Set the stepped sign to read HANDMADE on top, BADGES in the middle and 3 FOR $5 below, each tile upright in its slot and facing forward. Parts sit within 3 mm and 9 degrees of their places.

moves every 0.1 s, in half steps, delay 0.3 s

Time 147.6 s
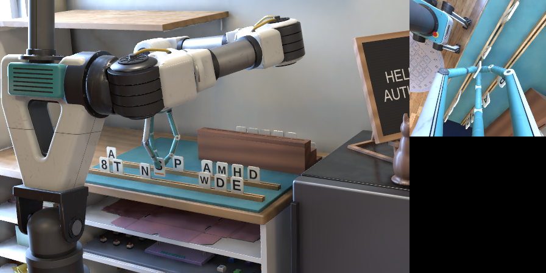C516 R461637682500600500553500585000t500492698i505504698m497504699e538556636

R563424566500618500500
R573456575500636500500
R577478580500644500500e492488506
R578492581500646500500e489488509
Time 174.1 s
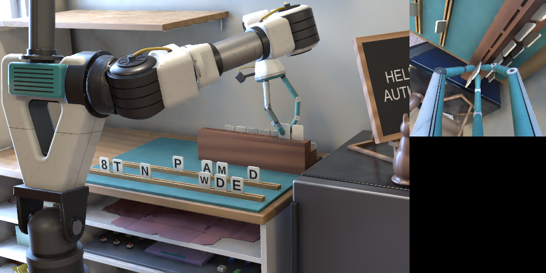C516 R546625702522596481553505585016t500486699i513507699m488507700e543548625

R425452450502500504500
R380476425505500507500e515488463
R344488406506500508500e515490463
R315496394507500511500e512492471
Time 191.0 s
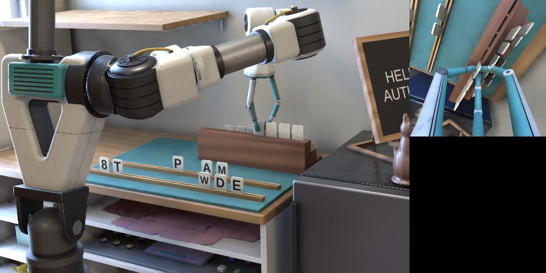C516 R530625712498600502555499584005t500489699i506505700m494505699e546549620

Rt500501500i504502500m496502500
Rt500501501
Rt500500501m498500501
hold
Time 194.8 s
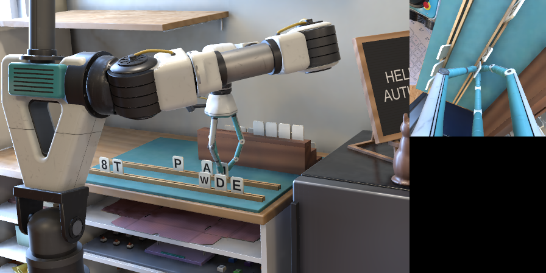C516 R503644683499600500551500586005t500491700i508505699m493505700e552555608

R501492496t500507498i492495496m510494496
R500480497t500513495i485491492m517490492
R500466497t500517493i481488490m521488490e495482506
R501438498500502500500
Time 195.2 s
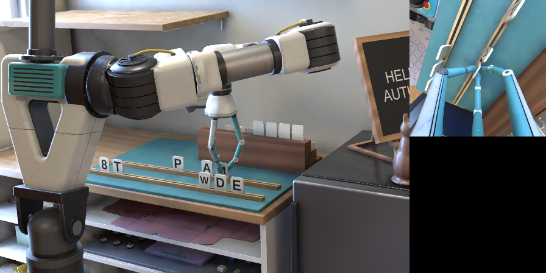C516 R503644683499600500551500586004t500489700i505504700m493504700e552555608

R501412498500508500500i481488491m520488490
R505390507500522500500
R508380512498542499500
R513376522498568499500e482446519
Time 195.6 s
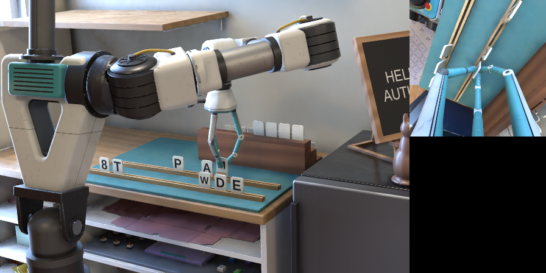C516 R503640683499600500551500586000t500491699i504503698m496503699e552553608

R517382530498592499500e476440522
R523402538500614500500
R525426542500628500500
R528456544500636500500
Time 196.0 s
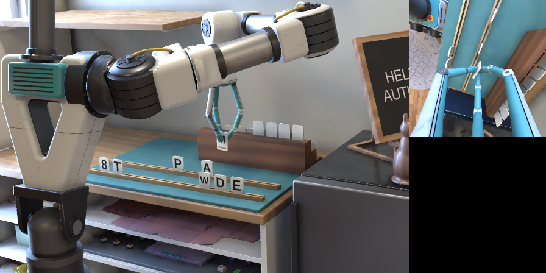C516 R504621685500600500567500574000t500491699i504503698m496503699e550545607

R528480547500638500500e478476536
R528494547501640498500e478482539
R527498546501640498500e479486537
R528498544501640498500e477490543
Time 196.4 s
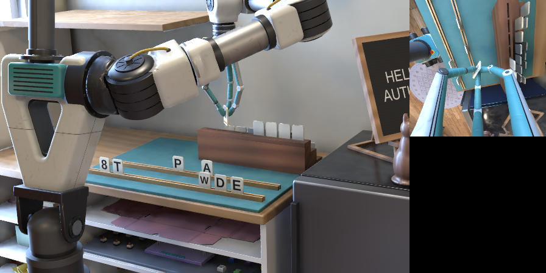C516 R508607692500600499599500516000t500491699i504503698m496503699e547538610

R528500544501640498500e477492543
R528500547501640498500e474488543
R528500547501640498500
R528502544501638498500
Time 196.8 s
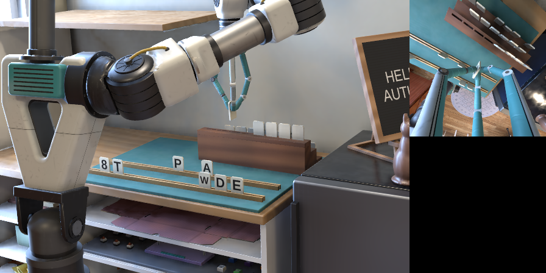C516 R512607700500600499581500442000t500491699i504503698m496503699e544534615

R526504543501634498500
R525516539501620498500
R520530532501602498500e481512541
R515550523503576500500e486516535
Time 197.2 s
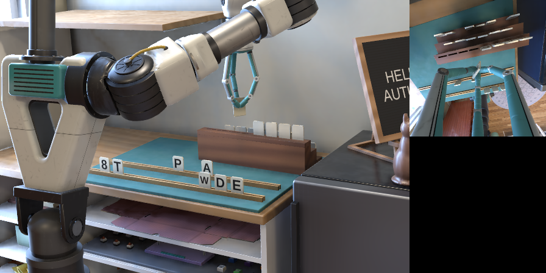C516 R516607708500600499516499401000t500491699i504503698m496503699e541532620

R510562513503552500500
R506558505
R503544500
R503526497500504500500
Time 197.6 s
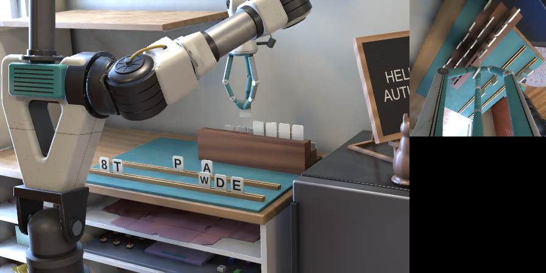C516 R520611714500600500457500410000t500491699i504503698m496503699e538533625

R501512496
hold
hold
R500500497
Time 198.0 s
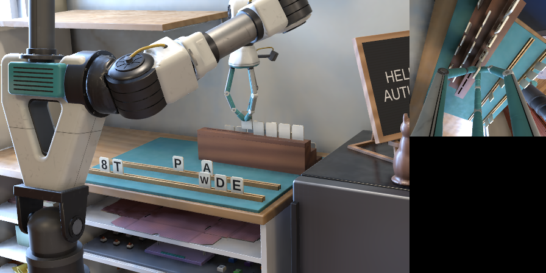C516 R521619715500600500446500416000t500491699i504503698m496503699e539535626

R500500497
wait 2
R500502497503500503500
R498504499508498506500
R499506502509498508500
R500508500508498506500
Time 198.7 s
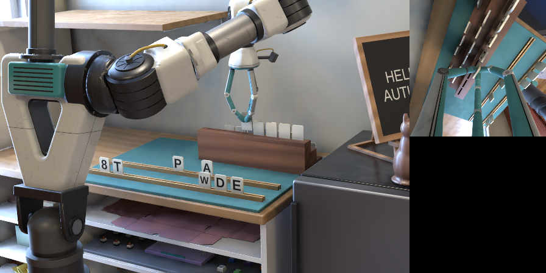C516 R520619715500600500446500416000t500491699i504503698m496503699e539535626

R500510500
R500512497
R500514497
R500514497
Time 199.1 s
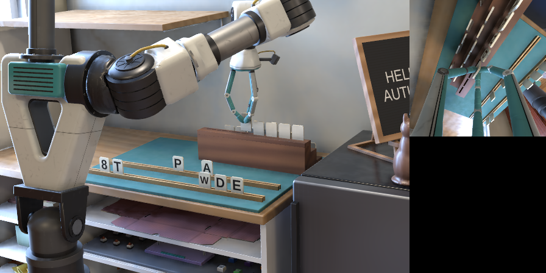C516 R520620716497600504447502415000t500491699i504503698m496503699e540537624

R500514497
R501514496
R500500497
hold
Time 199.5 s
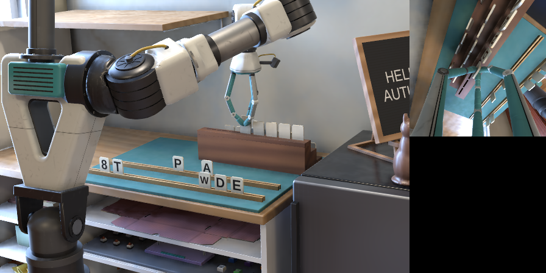C516 R520622716496600505447502415000t500491699i504503698m496503699e541538624

hold
hold
hold
hold
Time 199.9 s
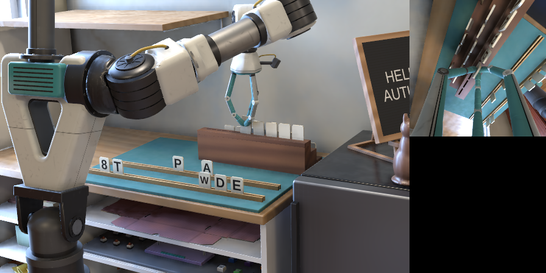C516 R520622716496600505447502415000t500491698i504503699m496503699e541538624

hold
R501496496
R501492496
R501490496
hold
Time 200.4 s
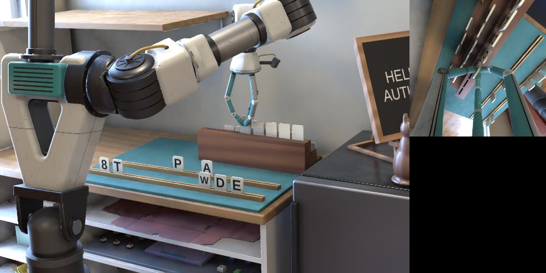C516 R520622716496600505447502415000t500491698i504503699m496503699e541538624

R500496497
R500498497
hold
hold
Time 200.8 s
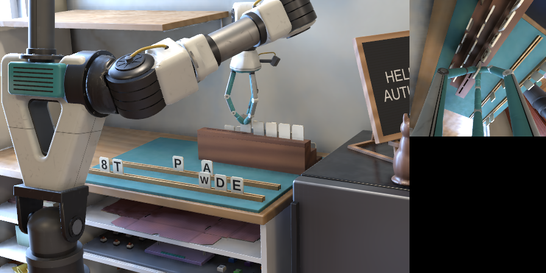C516 R520621716496600505447502415000t500491698i504503699m496503699e541538624

R501502496498500499500
R503504497498502496500
R503508497498502493500
R503510497
R501512496
R501514496
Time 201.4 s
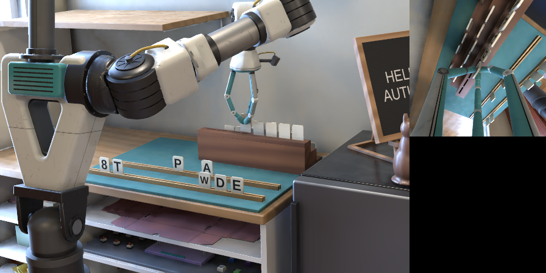C516 R520621716497600504447502415000t500491698i504503699m496503699e541537624

R501516496
R501514496
R501512496t500508498i490494496m510494496
Rt500499500i500500501m500500501
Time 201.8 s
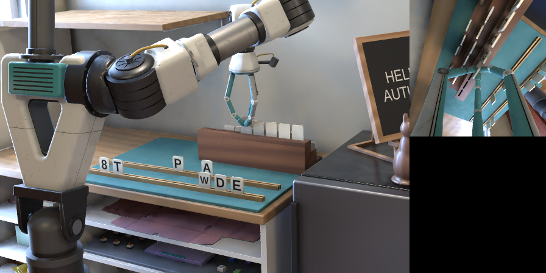C516 R520623716499600503446503416000t500491698i504503699m496503699e540537625

Ri501500500m499500500
Rt500499499i501500499m499501499
Rt500499499i502501499m499501499
Rt500498500i502501500m498501500
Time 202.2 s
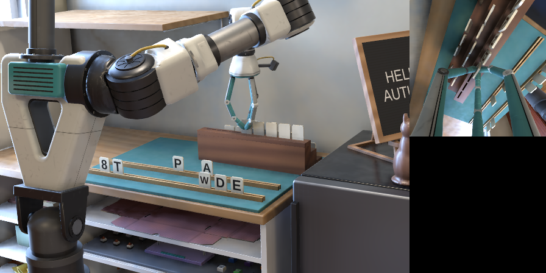C516 R520625716500600503446503416001t500490699i504503699m495503699e540538625

Rt500497500i503501500m498501500
Ri503502500m497502500
Rt500499500i504502500m496502500
Rt500500501i504502501m496502501
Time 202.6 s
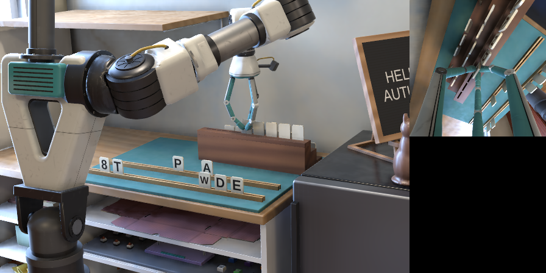C516 R520625716500600503446503416007t500488698i507505699m493505699e540538625

hold
hold
Rm499500500
hold
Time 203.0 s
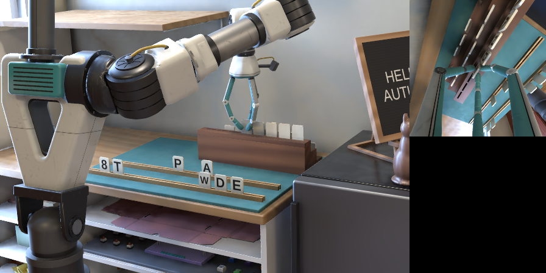C516 R520625716500600503446503416014t500486699i511507699m489507699e540538625

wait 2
R498498496
R498486496
R498470496t500497500i503501500m498501500
R500450494
R498440493
R487450481
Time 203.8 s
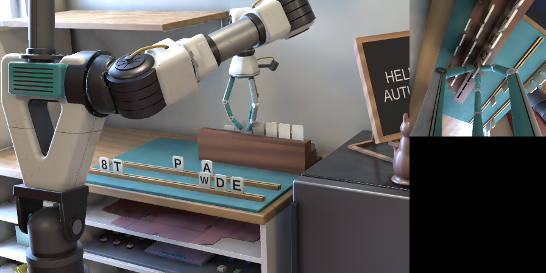C516 R520624716500600503446503416015t500486699i512507700m488507700e540538625

R472470468497498500500
R448500446
R428526427497498500500e504492485
R408554407497498500500e511502481
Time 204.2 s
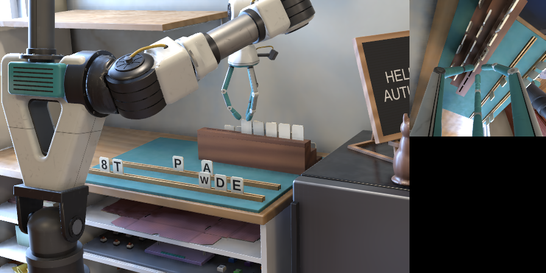C516 R520616715500600504446503416021t500483699i515508700m486508700e540535623

R398576394497498500500e509506486
R402590396496498502500e509518495
R414590410496498502500e508526506
R434572432496498502500e504526514
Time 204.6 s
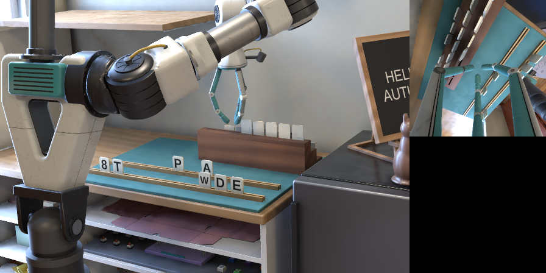C516 R509618706500600502447502415021t500483699i515508700m486508700e541533619

R456550453e499520517
R475528471
R489516485
hold
